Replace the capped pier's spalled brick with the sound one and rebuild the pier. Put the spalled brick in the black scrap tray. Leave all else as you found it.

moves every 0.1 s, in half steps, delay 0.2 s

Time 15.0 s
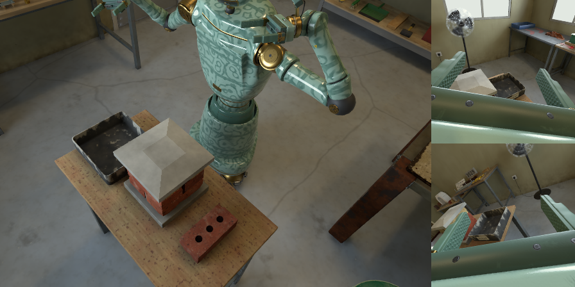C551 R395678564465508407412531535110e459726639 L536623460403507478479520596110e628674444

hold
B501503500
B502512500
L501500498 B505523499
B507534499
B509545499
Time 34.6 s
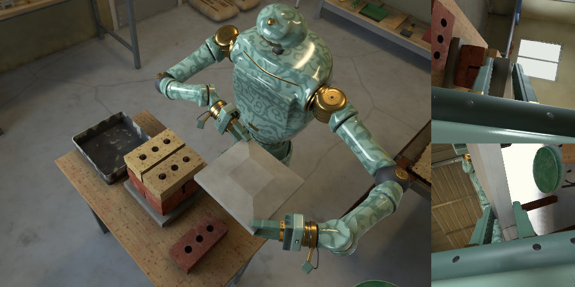C551 R545692405563523425484597517030e468711496 L545690333403518517484403516030e651682371

R561564517 L565564508
R537580513e527546517 L541582508
R517588511e515540530 L521590506
R506592510e510534536 L510594505
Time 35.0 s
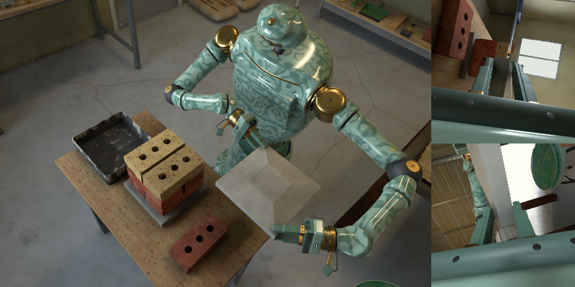C551 R561704406563523425484597517030e478721491 L560702334403518517485403516030e662680378

R502590509e507528536 L507592505
R501582507e507520530 L507582505
R499574508e505516525 L505574506
R498554507501500504500e503508516 L502552506496500493500
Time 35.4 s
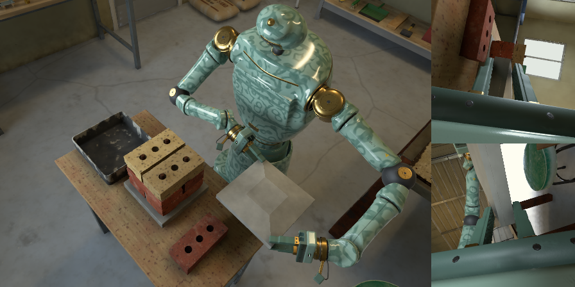C551 R562725407563523426484597517030e482731499 L562723334403518516485402516030e660685377

R501534507e501504507 L502534506
R501514507 L505512506
L504500505495500494500
R498492504502500509500 L503490503
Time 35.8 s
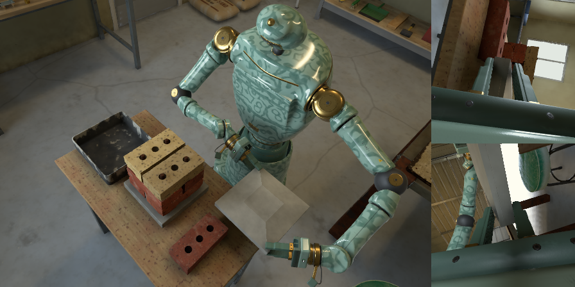C551 R562737407563523426485597517030e483734504 L562735334403519516484403515030e657691375

L503490503494502492500
R501492504502498509500 L504492505
R501494504502498509500
hold
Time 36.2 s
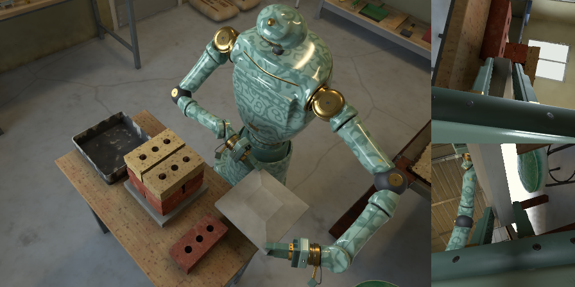C551 R562737407563524426484597518030e484734504 L562735334403520516483403516030e657691375

R500494506 L501494504
R500504506 L502504506
R501518504 L504518505
R500534503 L504534505
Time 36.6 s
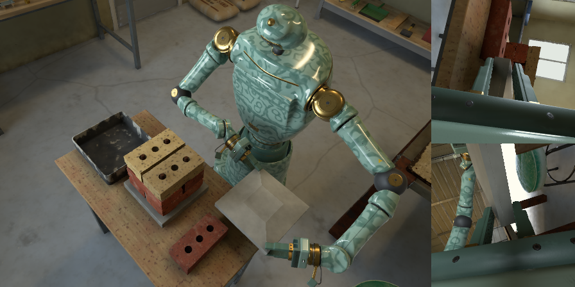C551 R562738407563525426483597518030e483734504 L562736334403520516483403516030e657691375

R500546503501500507500 L502548506
R498552504 L502552506
R498546504 L502546506e476524494
R498534504 L502534506e482518494
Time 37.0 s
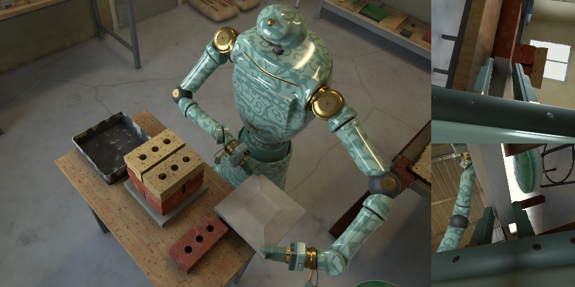C551 R562747407563525426483597518030e485736506 L562746334403520516483403516030e654696375

R500524503 L504522507e488512495
R500516503 L504516505e493508495
R500514500498500501530 L501514504499500498530e490506495
R498510501 L502508506
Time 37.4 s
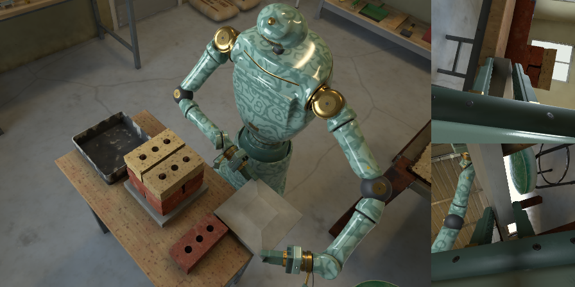C551 R562756407563525427483597518030e485736506 L562754334403520516483403516030e650701375

R498502501 L504504505
hold
hold
hold
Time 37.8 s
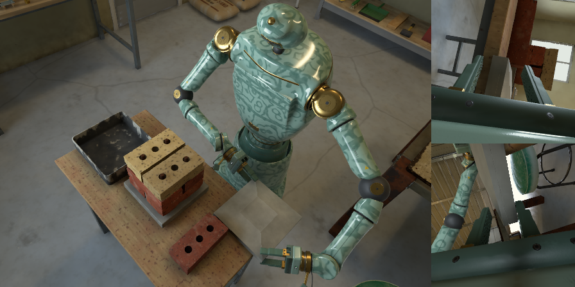C551 R562757407563523426484597516053e485736506 L562755335403520516483403516060e648702374

R497502505 L503498500
R487496519 L519494497
R470486536501500502500 L537486495
R448474547504502507500e452474546 L541470489496502495500
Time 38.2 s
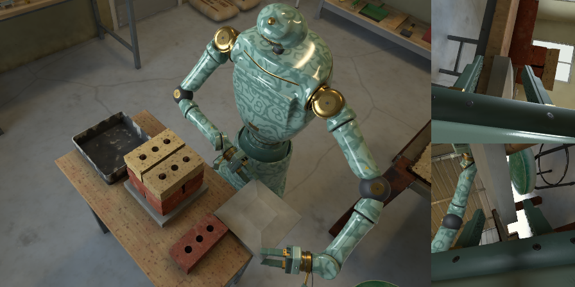C551 R561757408563524426482597517060e485736506 L562756335403520516482403516060e649702374

R430462551506502513500 L528454487491504489500
R420450541508504522500 L493440488483506483500
R415442530512504529500 L458428491479508478500
R413438524513504534500e437416512 L441428492479510476500
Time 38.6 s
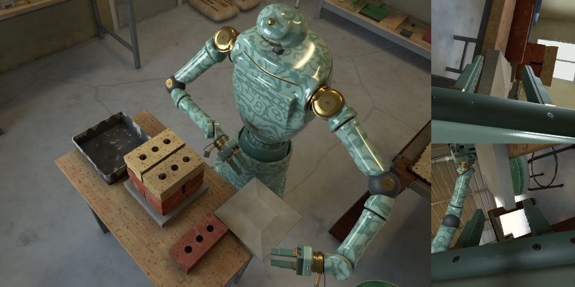C551 R549751418560532426475595521060e476731516 L569749332405527516477405521060e653696375

R416436521514506535500e440406503 L436430496479508476500
R422432516514506535500e448404494 L433436504477508475500
R427430509514506535500 L431442514477508475503
R435426500515506537500 L428450524478508477500
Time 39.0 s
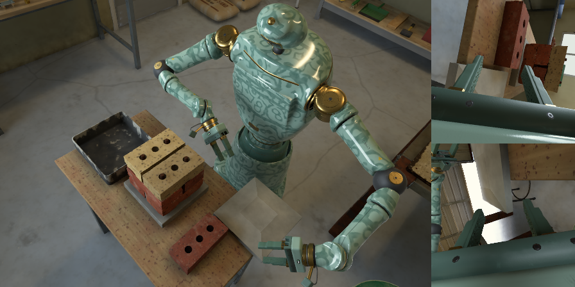C551 R531737423546552428454583531060e463714520 L556733331413546516463416538060e653688373

R442420494515506537507 L426458531479508476505
R448416488515506537500 L426464539478508474500
R450416484512506537506e493388451 L425468545478508477507
R448418481512506537500 L424470546478508477500e429466478
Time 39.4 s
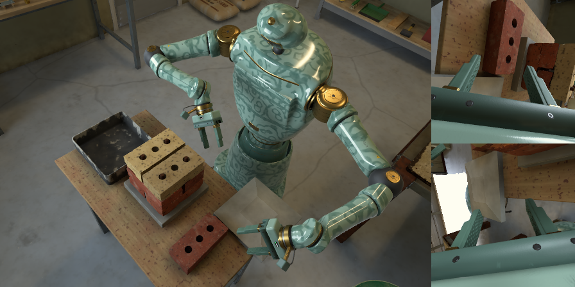C551 R517721423527569433436565541067e455694515 L540724337424564513451431554068e645683368

R445424481512508537505 L424470546479508476506e422460482
R437434478510510536500 L425468545479506476500e413458487
R427444475507514536506 L430470544479506478509e410458492
R416456474506516535500 L443476535483506483500
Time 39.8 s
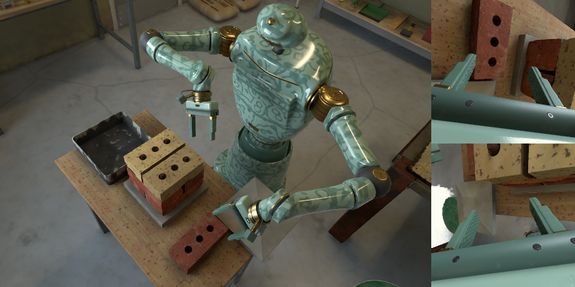C551 R505704419504580440424541550078e455671506 L523717347438578505444451567081e630676364

R412466473503516534506 L461484525488504486500
R407472471500518534500 L481490511494502492500
R405476471498518535506
R405478471498518535500 L501498502
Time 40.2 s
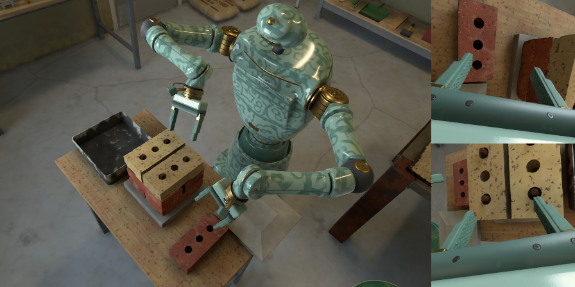C551 R487695413477579444422520560090e458657503 L512713354448585498441466573090e614668363

R410484474499518533506 L501498502
R439508483500512521500
R474532493499506511500
R493528498
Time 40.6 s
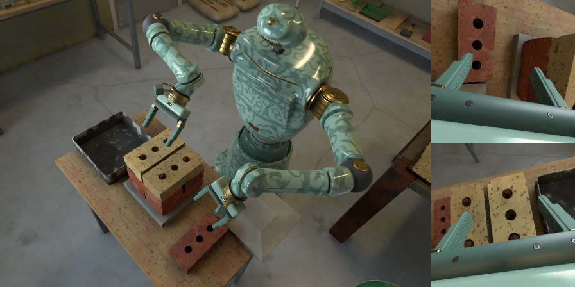C551 R467692408452571449428502570102e461652500 L512713354448586498441466574090e612667363

R500510500
hold
hold
R484518519
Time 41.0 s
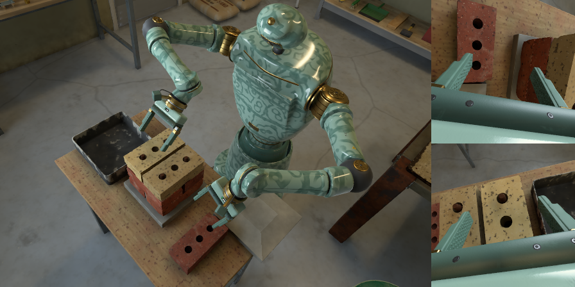C551 R465696407449569449429500571102e461654499 L512713354448586498441466574090e612667363

R468534537
R461540546
R464540544500502500500
R478538526
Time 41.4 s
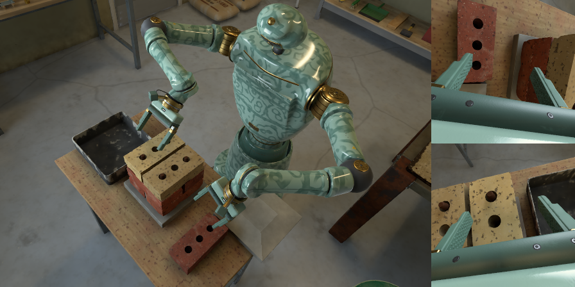C551 R461701412449569449429500571102e458656503 L512713354448586498441466574090e612667363

R492532512
R487520516
R478506524e493502532
R483498520e497496524
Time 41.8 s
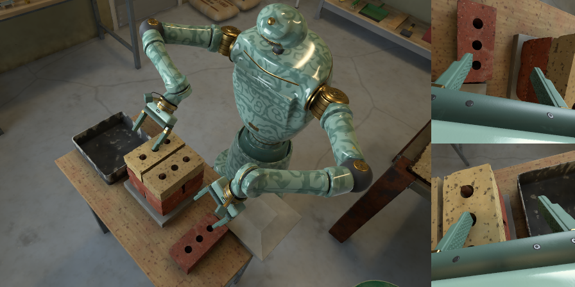C551 R456709417448569450430500571102e455662510 L512713354448586498441466574090e612667363

R489496512
R503486497
R517476483500502500500
R536474465
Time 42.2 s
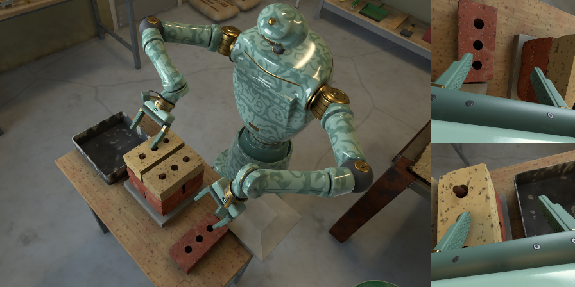C551 R454709419449569449429500571103e455662514 L512713354448585498441466573090e613667363

R548484452
R547496453
R534506463
R517510480
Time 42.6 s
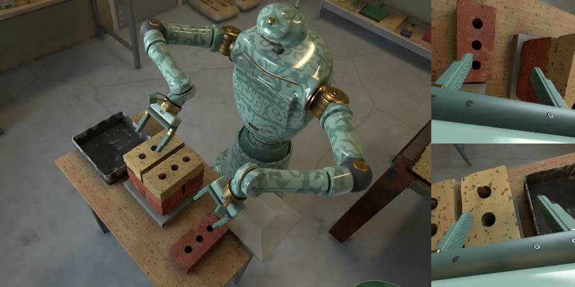C551 R462705411449570450430500571102e457659505 L512713354448586498441466574090e612667363

R506512495
R501510502
R500510503
R495510507
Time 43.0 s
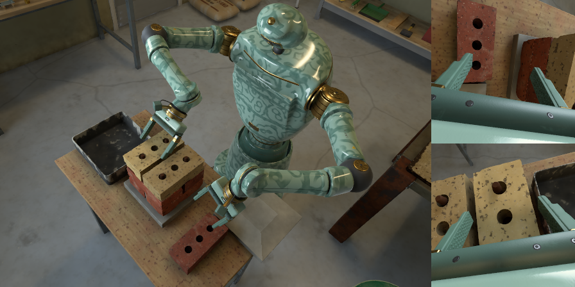C551 R465707407449569449430500571102e459660498 L512713354448586498441466574090e612667363

R493512511
R493516511
R496520508506500500494
R501526502
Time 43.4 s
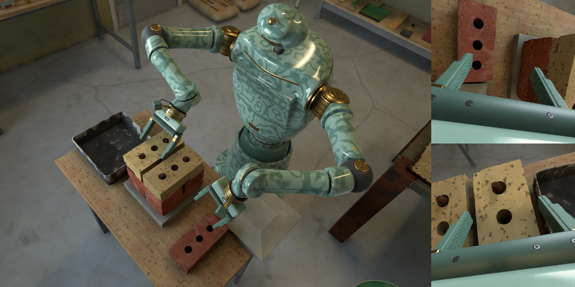C551 R465708407449568448430502571103e459661499 L512713354448585498441466574090e613667363

R506520492
R508508494
hold
hold
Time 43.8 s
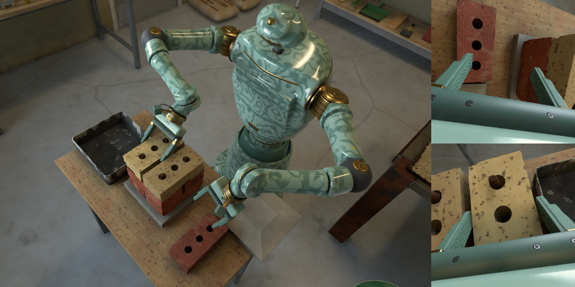C551 R465712407449570449430501571097e459662498 L512713354448586498441466574090e612667363

hold
R501500502500500500460
R501500502500500500460
R504500499500498500490
R504500499500498500490
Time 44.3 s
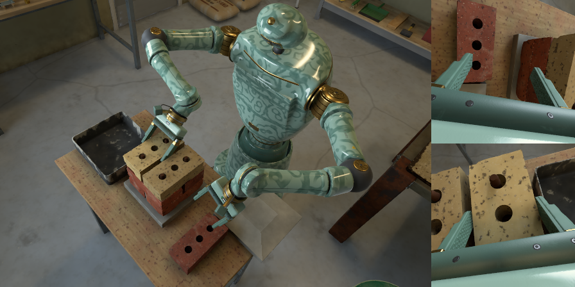C551 R465712407449570450430500572092e459662497 L512713354448586498441466574090e612667363

R504500499500498500490
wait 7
L502500499
hold
hold
hold
R506488498 L495492510496498501500
R509472498 L484482521491496502500
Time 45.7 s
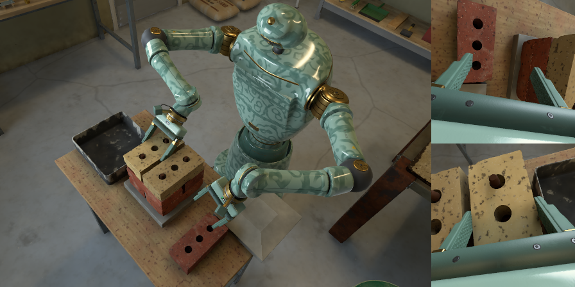C551 R465712407449570450430500572092e459662497 L512713354448586498441466574090e612667363

R509446498e509466498 L473470536483494501500
R504418499497500503500e510452505 L466462550476492502505
R503402500 L462456558474492503500
R505392506 L460456558474492503504
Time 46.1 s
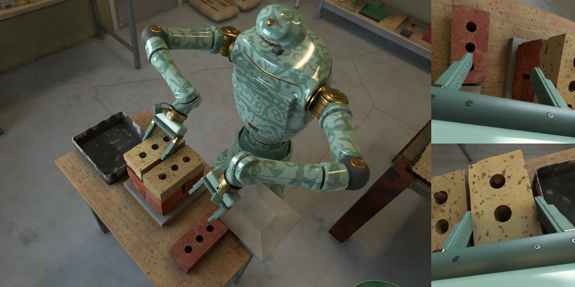C551 R466707406450571451430499571092e460660497 L507709359448584488439473574090e610665364

R503412516495496504500 L458458556473490502500
R499438527495488504500 L458454559471490503504
R497470547498478501500 L458454559471490503500
R496488564498472501500 L458458556474492503504
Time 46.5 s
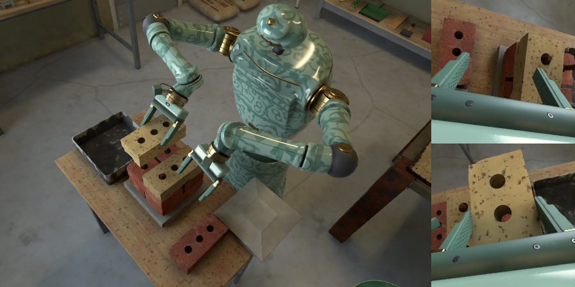C551 R466690408451570449428500569092e461650500 L498700371448579468434486574103e598656367

R495498575498468501500 L458474556479494502500
R493498579498466501500 L460492555483494501500
R495496580498466501500 L469508541e447490534
R495498580498464501500 L481516527e467500520
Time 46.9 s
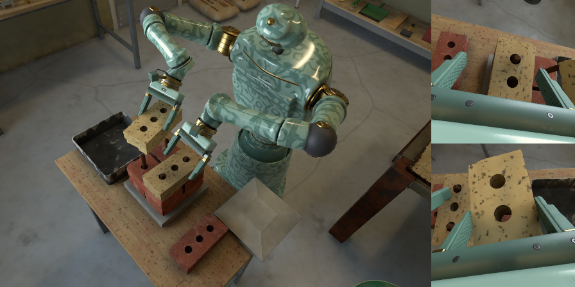C551 R465689422464570438414500550092e456654518 L488694383449571452430498571107e583646377

R496496579498464501500 L492510512
R495498580498466501500
R493496582497468503500
R495500580498468501500
